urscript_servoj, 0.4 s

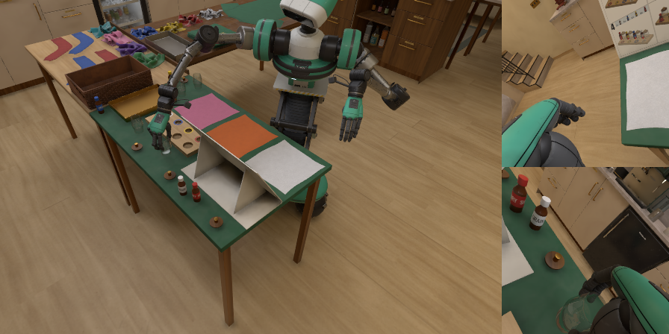R joints -60 130 35 58 123 -30 1, 659 -488 900, 1 -1 -100, 99 -12 1, 45, tips 15 15 124, 24 75 125, 6 76 125, -10 42 57, -21 40 52. L joints 38 55 -15 131 49 -98 41, 461 241 993, 0 0 -100, -100 0 0, 96, tips 15 12 123, 21 -106 124, 4 -106 125, -12 -107 122, -28 -104 102. Torso joints 232. Base. Camera 1596 145 1792, -70 -18 -69, -27 96 2
servoj([-1.0480, 2.2755, 0.6033, 1.0059, 2.1532, -0.5301, 0.0250]) # right
rq_move(135) # right
set_thumb([0.015, 0.015, 0.124]) # right
set_index([0.024, 0.075, 0.125]) # right
set_middle([0.006, 0.076, 0.125]) # right
set_ring([-0.010, 0.042, 0.057]) # right
set_little([-0.021, 0.040, 0.052]) # right
servoj([0.6595, 0.9518, -0.2639, 2.2914, 0.8549, -1.7031, 0.7169]) # left
rq_move(0) # left
set_thumb([0.015, 0.012, 0.123]) # left
set_index([0.021, -0.106, 0.124]) # left
set_middle([0.004, -0.106, 0.125]) # left
set_ring([-0.012, -0.107, 0.122]) # left
set_little([-0.028, -0.104, 0.102]) # left
set_torso([0.232])
set_base([0.000, 0.000, 0.0000])

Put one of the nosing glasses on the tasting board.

servoj([-0.7652, 2.2535, 0.3773, 1.2875, 2.0154, -0.4939, 0.2587]) # right
rq_move(174) # right
set_thumb([0.016, 0.029, 0.122]) # right
set_index([0.023, 0.068, 0.124]) # right
set_middle([0.006, 0.068, 0.123]) # right
set_ring([-0.011, 0.043, 0.056]) # right
set_little([-0.021, 0.041, 0.051]) # right
servoj([0.6604, 0.9522, -0.2624, 2.2917, 0.8564, -1.7039, 0.7167]) # left
set_base([0.000, 0.000, -0.0006])
